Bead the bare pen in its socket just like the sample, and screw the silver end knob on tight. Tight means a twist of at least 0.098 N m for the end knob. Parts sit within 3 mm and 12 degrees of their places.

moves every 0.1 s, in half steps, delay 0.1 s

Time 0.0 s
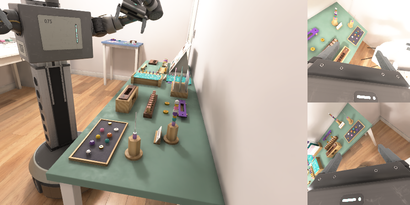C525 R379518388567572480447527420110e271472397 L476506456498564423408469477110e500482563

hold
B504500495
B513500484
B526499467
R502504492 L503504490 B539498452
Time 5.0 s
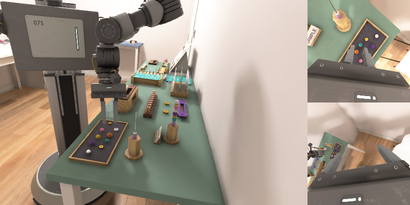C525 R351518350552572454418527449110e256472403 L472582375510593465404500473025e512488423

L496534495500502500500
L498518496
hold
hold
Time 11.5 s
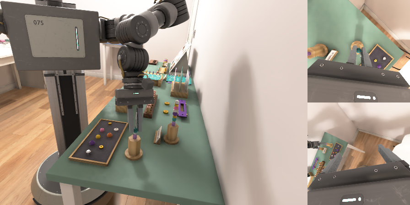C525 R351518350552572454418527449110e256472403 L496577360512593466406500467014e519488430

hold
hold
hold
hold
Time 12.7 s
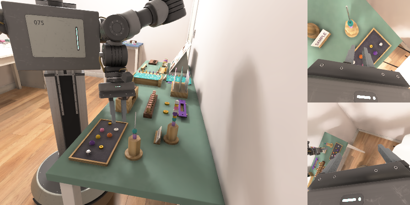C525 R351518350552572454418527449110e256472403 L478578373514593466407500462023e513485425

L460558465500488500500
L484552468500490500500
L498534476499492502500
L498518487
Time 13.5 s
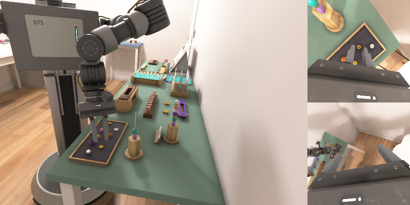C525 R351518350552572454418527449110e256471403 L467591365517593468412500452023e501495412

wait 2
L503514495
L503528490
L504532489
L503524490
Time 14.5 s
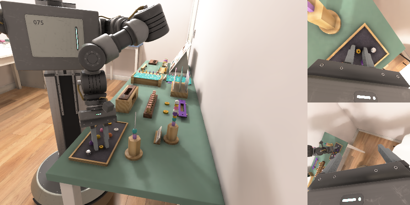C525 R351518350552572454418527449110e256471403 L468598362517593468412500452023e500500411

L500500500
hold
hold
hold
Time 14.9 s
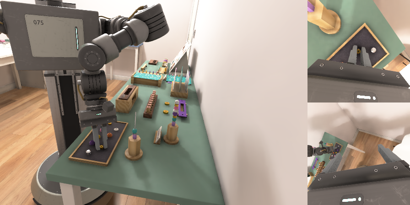C525 R351518350552572454418527449110e256471403 L468598362517593468412500452012e500500411

hold
L500480500
L502458501
L506428501e503440518
L512408503500502500500
L520396502500506500500
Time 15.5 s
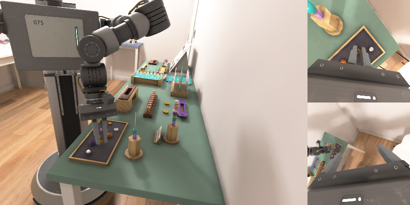C525 R351518350552572454418527449110e256472403 L469590362517593468412500452012e501494412

L524394503500506500500
L531396502500506500500
L542402504501508498500
L561428506500512500500
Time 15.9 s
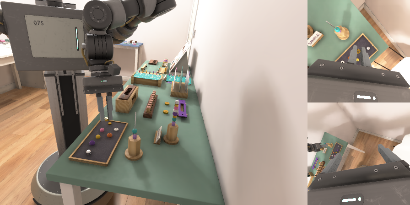C525 R351518350552572454418527449110e256472403 L474568363516593467410500456012e505479421

L581456508500514500500e554482562
L582482507500512500500e550496553
L566496506500510500500
L539500504
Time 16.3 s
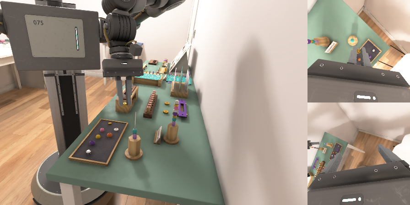C525 R351517350552572454418527449110e256472403 L488557364513593466407500464012e515474433

L518500501
hold
L503500499
L502500501500502500500
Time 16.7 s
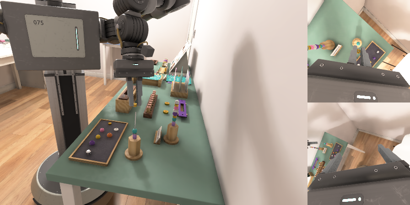C525 R351518350552572454418527449110e256472403 L494557364513593465406500467012e519475437

hold
hold
hold
L502500489
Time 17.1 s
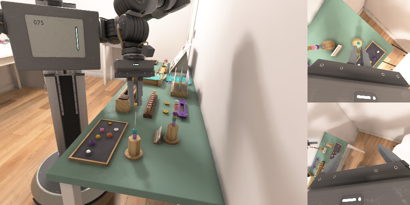C525 R351518350552572454418527449110e256472403 L494557365512593465405500467012e519476437

L507500481
L509502477
L508504479
L505506487
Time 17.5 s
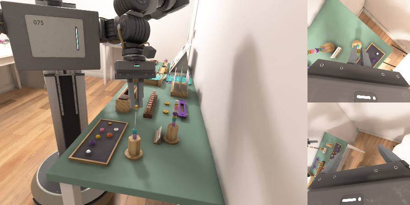C525 R351518350552572454418527449110e256472403 L495557361512593465405500467012e518476435

L501506494
L501508498
L501508498
L500510500
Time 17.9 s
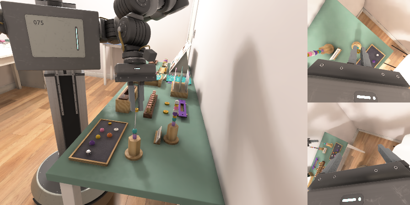C525 R351518350552572454418527449110e256472403 L496559359512593465405500467012e517477434

L500510500
hold
hold
hold
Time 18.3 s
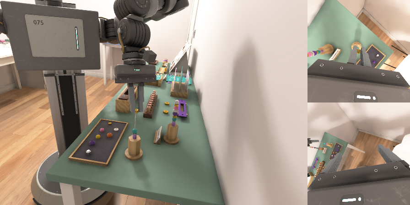C525 R351518350552572454418527449110e256471403 L496559359512593465405500467012e518478434

L500502500
L500496500
L500494500
hold
L499500502
L500504500
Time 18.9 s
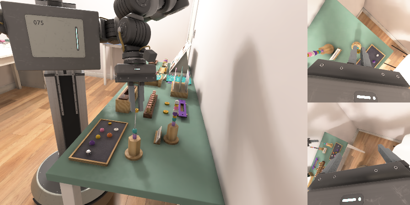C525 R351518350552572454418527449110e256472403 L496558359512593465405500467012e517478434

L500508500
L502510501
hold
hold
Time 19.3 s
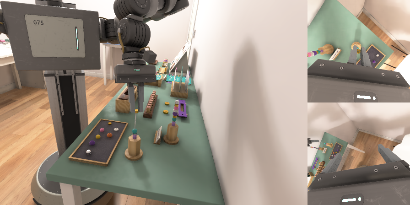C525 R351518350552572454418527449110e256471403 L496559359512593465405500467012e518478434

L500508500
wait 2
L502502501
L502496501
L503494499
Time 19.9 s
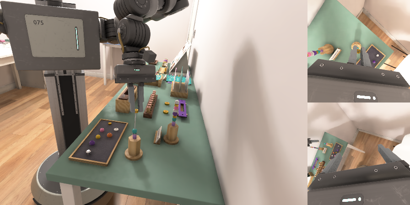C525 R351518350552572454418527449110e256472403 L496559359512593465405500467012e518478434

L501494498
L500500500
L500504500
L500510500
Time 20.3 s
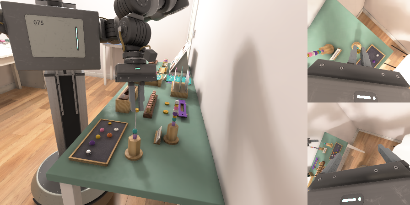C525 R351518350552572454418527449110e256472403 L496558359512593465405500467012e518478434

L500510500
hold
L502508501
hold
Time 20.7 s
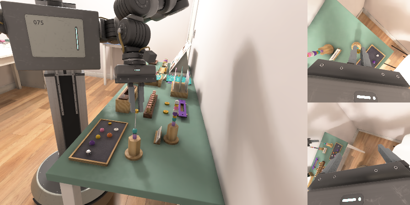C525 R351517350552572454418527449110e256471403 L496559359512593465405500467012e518478434

hold
L502502501
L502496501
L499494502
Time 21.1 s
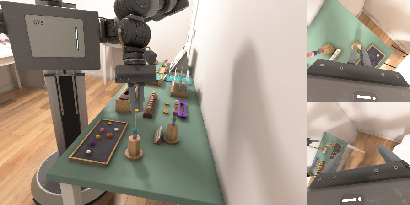C525 R351518350552572454418527449110e256472403 L496559359512593465405500467012e518478434

L496494502
L496500502
L499504502
L500510500
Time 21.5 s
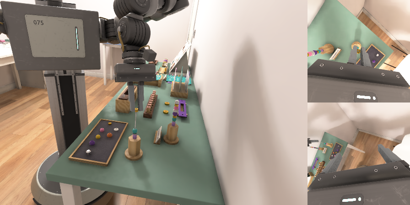C525 R351518350552572454418527449110e256472403 L496559360512593465405500467012e518478434

L500510500
L500506500
hold
hold
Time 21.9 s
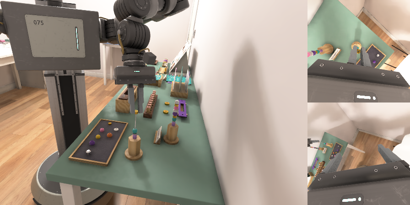C525 R351518350552572454418527449110e256472403 L496560360512593465405500467012e518479433

L500512500
L500528500e500512493
L502544501e502522489
L500552500e504528489
L500548500e503524490
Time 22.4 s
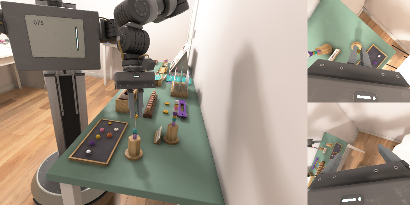C525 R351518350552572454418527449110e256472403 L496565360512593465405500467012e518481432

L500536500e502520492
L499520502
L499510502500500500516
hold
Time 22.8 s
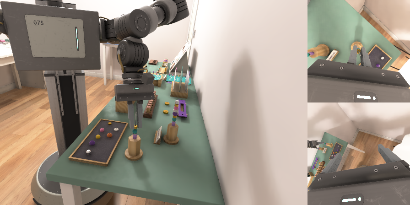C525 R351518350552572454418527449110e256472403 L496573360512593465405500467012e519486431

L500502500
hold
hold
hold
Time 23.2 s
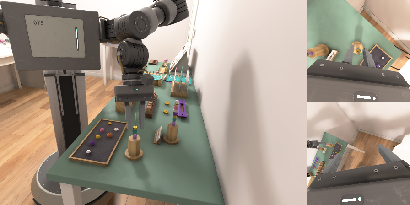C525 R351518350552572454418527449110e256472403 L496574360512593465405500467028e519486430

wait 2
L493498519
L484498539
L461504554500502500500
L436512557500504500500
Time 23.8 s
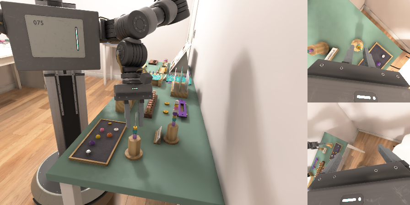C525 R351518350552572454418527449110e256472403 L494574363512593465405500467028e520486432

L413528541500506500500
L401540518502508501500
L398552500502510501500e438522431
L404554490500512500500
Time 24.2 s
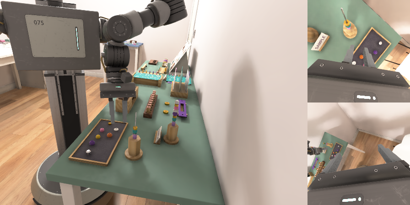C525 R351517350552572454418527449110e256472403 L478579372511593465404500471028e515487426

L426550487500512500500
L445542486502510501500
L469526489
L482514494500502500500
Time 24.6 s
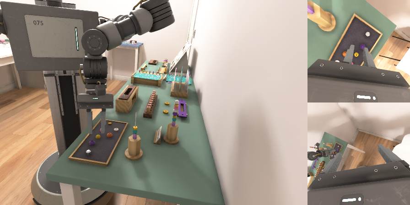C525 R351518350552572454418527449110e256472403 L461589370508593465402501479028e504493415

hold
hold
hold
L500500500
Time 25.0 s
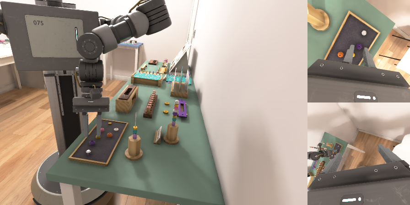C525 R351518350552572454418527449110e256472403 L459591369508593465402501480028e502495413

hold
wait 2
L500514496
L502528489
L501534487
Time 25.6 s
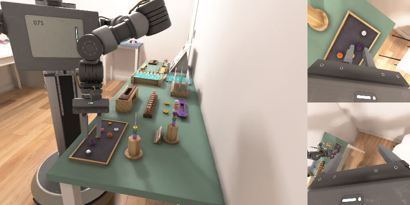C525 R351518350552572454418527449110e256472403 L459593368508593465402501480028e502496413

L500526488
L500516496
hold
hold
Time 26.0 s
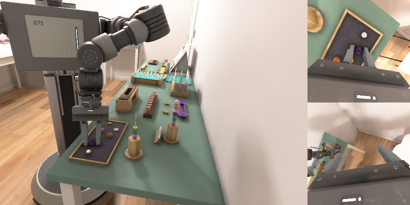C525 R351518350552572454418527449110e256472403 L459598366508593465402501480028e501500411

L500498500500500500472
hold
hold
hold
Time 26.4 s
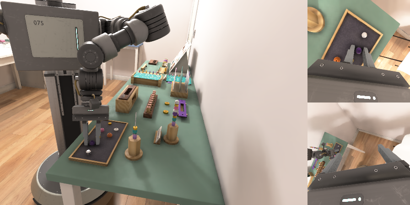C525 R351518350552572454418527449110e256472403 L459597366508593465402501480019e501500411

hold
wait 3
L500480500
L502456501
L511428502e508438521
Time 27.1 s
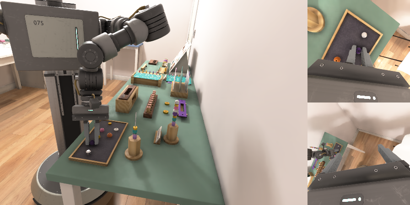C525 R351518350552572454418527449110e256472403 L459596366508593465402501480018e501499411

L523408500
L536396498
L548400501500502500500
L564408498
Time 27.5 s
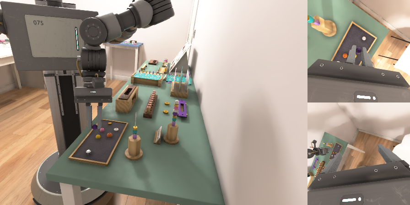C525 R351518350552572454418527449110e256472403 L463579366508593465402501480018e505486418

L578424497
L593440497
L599456498e549484563
L589470499500500500500e538490553
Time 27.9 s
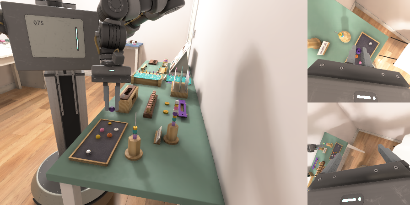C525 R351518350552572454418527449110e256472403 L479562366507593464402500481018e515478431

L566480499
L540488498
L522494499
L507498500
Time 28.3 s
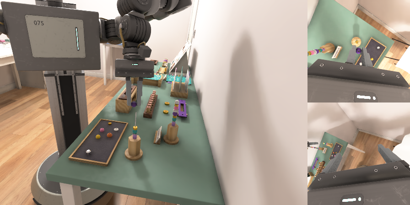C525 R351517350552572454418527449110e256472403 L494557365507593464402500481018e521476439

hold
hold
hold
hold
L503500490
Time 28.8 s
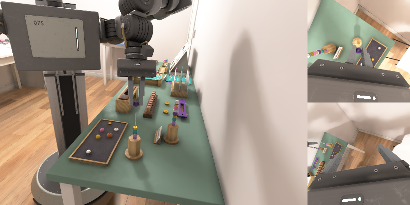C525 R351518350552572454418527449110e256472403 L494557365507593465402500481018e521476440

L504500481
L504502477
L503504479
L504506486
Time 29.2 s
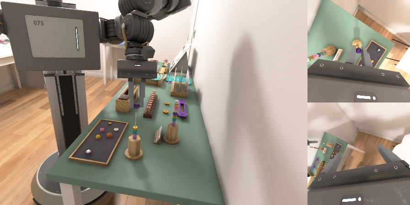C525 R351518350552572454418527449110e256472403 L495557362507593465402500481018e520477438

L501506494
L501508498
L500508500
L500510500
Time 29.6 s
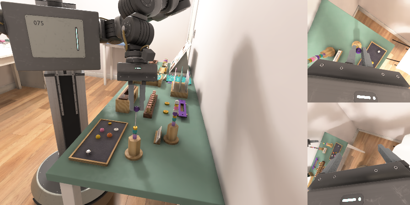C525 R351518350552572454418527449110e256472403 L496558360507593465402500481018e519478436

L500510500
hold
hold
hold
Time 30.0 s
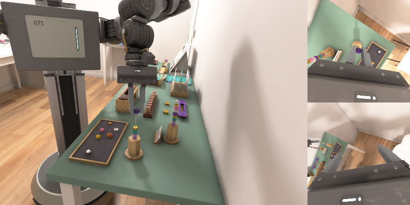C525 R351518350552572454418527449110e256472403 L496560360507593465402500481018e520479436

L500518500
L500538500
L500550500
L500548500
L500536500
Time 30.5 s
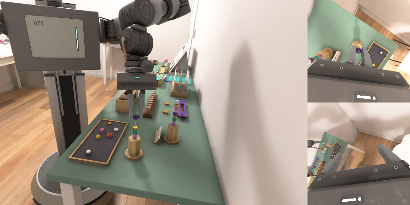C525 R351518350552572454418527449110e256472403 L495566360507593465402500481018e521483434

L499520502500502500510
L499506502
hold
hold
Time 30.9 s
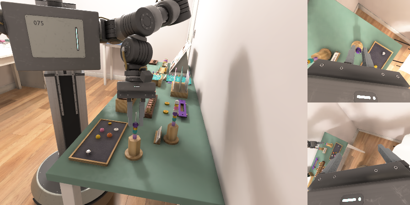C525 R351518350552572454418527449110e256472403 L495572360507593465402501482027e521486433

hold
hold
L498498515
L493498535500498500500e510488518
L484502558500494500500e515486525
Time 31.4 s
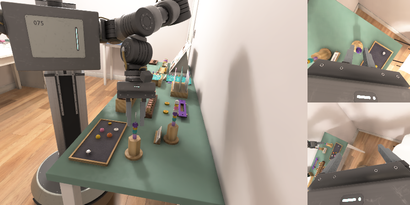C525 R351518350552572454418527449110e256472403 L495572361507593465402501482028e522486434

L476508572500490500500e513492522
L466528570502480501500e502502501
L457542558502472501500e483508474
L452554550502468501500
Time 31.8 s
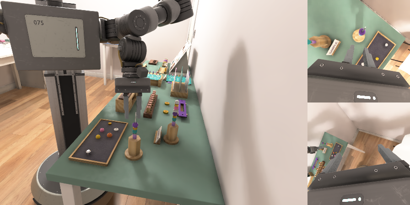C525 R351518350552572454418527449110e256472403 L491574374510593465404500474028e524485437

L453552549502466501500
L453550549502466501500
L456548546503470499500
L466538538503476499500
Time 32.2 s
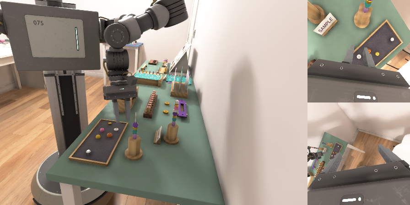C525 R351518350552572454418527449110e256472403 L481585385517594469412500452028e517488427

L475528527502482501500
L485516517501488503500
L492510509500494500500
hold
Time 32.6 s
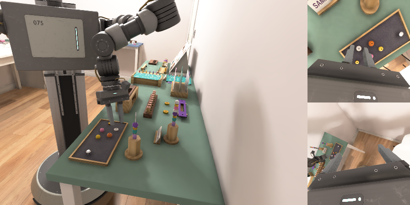C525 R351518350552572454418527449110e256472403 L475591391520594473420500440028e510492420

hold
hold
hold
hold
L502514497
